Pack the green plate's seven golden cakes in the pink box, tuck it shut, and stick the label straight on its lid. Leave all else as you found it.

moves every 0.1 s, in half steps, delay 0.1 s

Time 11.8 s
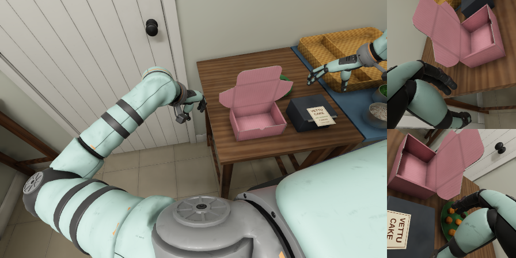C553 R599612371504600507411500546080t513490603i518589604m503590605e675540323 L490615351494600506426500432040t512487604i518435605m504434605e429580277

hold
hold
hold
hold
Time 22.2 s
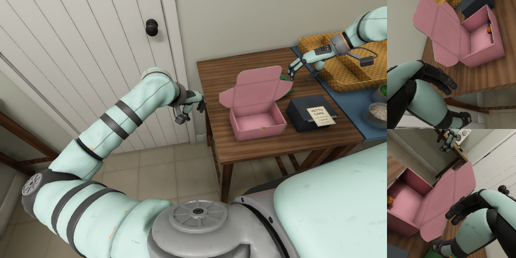C553 R580608380485599506402484514036t512515604i518564605m503564605e668553336 L490615351494600506426500432040t512487604i518435605m504434605e430580277

R493552569503510493500e465538538
R484568564502508489500e452540546
R481574561501506485500
R483574556500504482500
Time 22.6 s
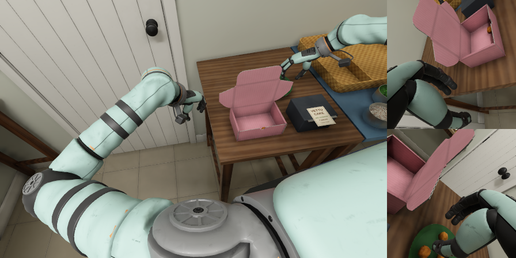C553 R579621396490599507403489520036t512515604i518564605m503564605e661561343 L490615351494600506426500432040t512487604i518435605m504434605e430580277

R484560544501504484500
R489542529502502487500
R494522511502500491500
hold
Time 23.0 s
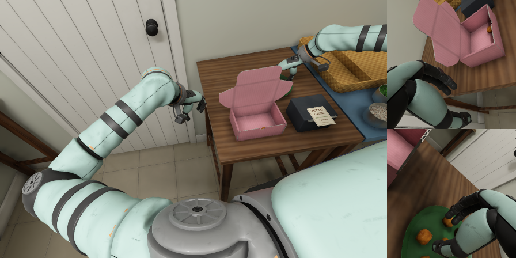C553 R577633405501600506402499521036t512515604i518564605m503564605e651569351 L490615351494600506426500432040t512487604i518435605m504434605e429580277

hold
hold
R500514498
R500532498
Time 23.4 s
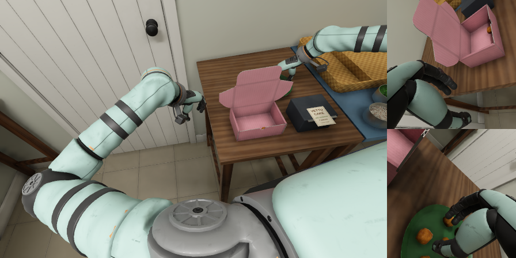C553 R577634405501600507402500522036t512515604i518564605m503564605e650569351 L490615351494600506426500432040t512487604i518435605m504434605e429580277

R500538498
R500538498500502500500
R500532498
R502528498
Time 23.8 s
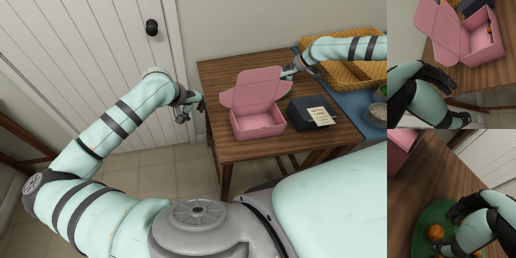C553 R576643405501600506403500522036t512515604i518564605m503564605e648574351 L490615351494600506426500432040t512487604i518435605m504434605e429580277

R500520498
R500512498
R500504498
hold
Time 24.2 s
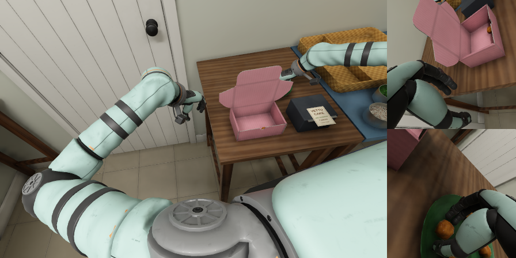C553 R577648405502600507403500522036t512515604i518564605m503564605e647577351 L490615351494600506426500432040t512487604i518435605m504434605e429580277

hold
Rt500506500i499495500m500495500
Rt500512500i499490500m500489500
Rt500512500i500489500m500488500
Rt500502500i500499500m500499500
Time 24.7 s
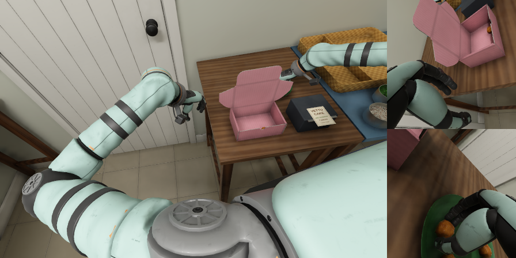C553 R576648405502600507403500522023t512522605i517557605m503557605e647577351 L490615351494600506426500432040t512487604i518435605m504434605e429580277

Rt501502499i500500499m500501499
Ri500501500
R502492498t501505499i500497500m500497500
R500486498
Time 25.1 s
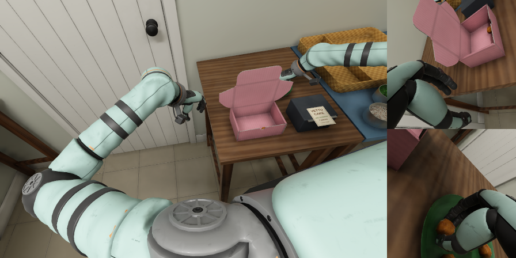C553 R577648405502600507403500522021t513523604i518557605m503557605e647577351 L490615351494600506426500432040t512487604i518435605m504434605e429580277

R500474498t500503500m500497500
R502462498
R500458498
R500462498
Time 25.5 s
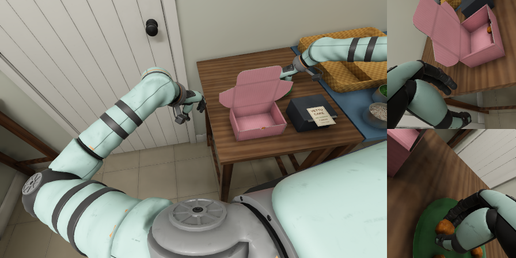C553 R577642405502600507403500522019t513524605i518556605m503556605e648575351 L490615351494600506426500432040t512487604i518435605m504434605e429580277

R502474498
R500488498
hold
hold
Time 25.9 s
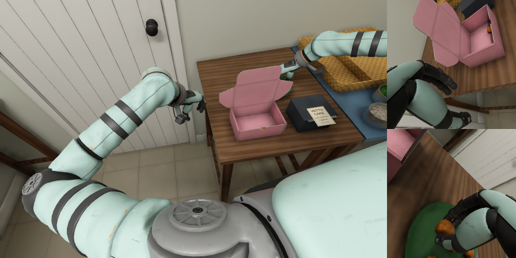C553 R576638405502600507403500522019t513524605i518556605m503556605e649572351 L490615351494600506426500432040t512487604i518435605m504434605e429580277

R506480491500498502500e506488499
R513462483501494506500e521476492
R521440471504490507500e533470483
R527422460502488510500
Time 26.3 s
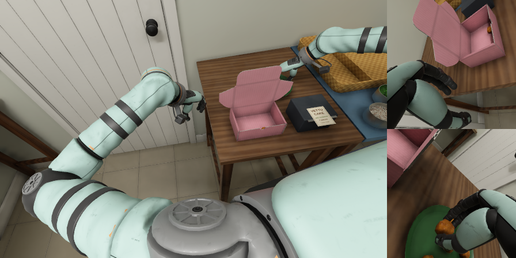C553 R578632403499600508402497519019t513524605i518555605m503555605e652569350 L490615351494600506426500432040t512487604i518435605m504434605e429580277

R533418449500488510500
R533424439500488508500
R526436426497490505500t499503499i500497499
R514450418496490503500
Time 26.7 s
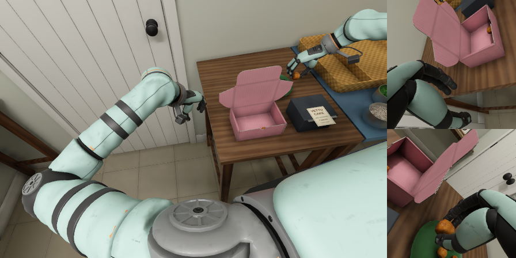C553 R585616391492599509401491511019t513524605i518555605m503555605e663559342 L490615351494600506426500432040t512487604i518435605m504434605e429580277

R490468416496490501500
R466488419494490499500
R443506428493492497500
R426518437493494495500
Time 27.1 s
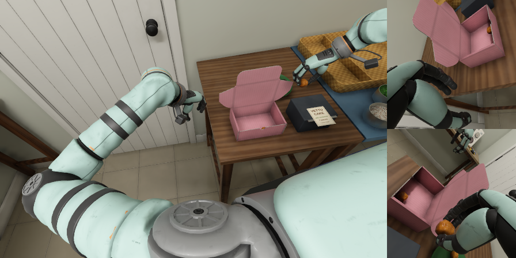C553 R580611374491599505400491504018t512524604i518555605m503555605e669553336 L490615351494600506426500432040t512487604i518435605m504434605e430580277

R418526447495496495500
R415532453495496495500e441536554
R416536457495496495500e431538554
R419542461497496496500
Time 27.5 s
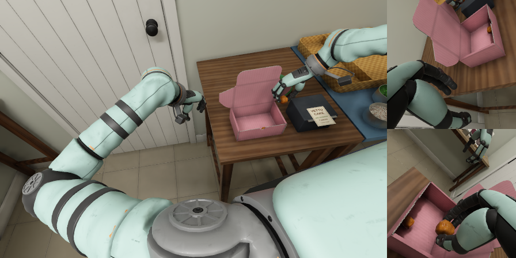C553 R562618363496600500400496501018t512524604i518555605m503555605e659559346 L490615351494600506426500432040t512487604i518435605m504434605e430580277

R422550464497496496500
R427558470497496496500
R442568477497498496500
R460574483497500496500
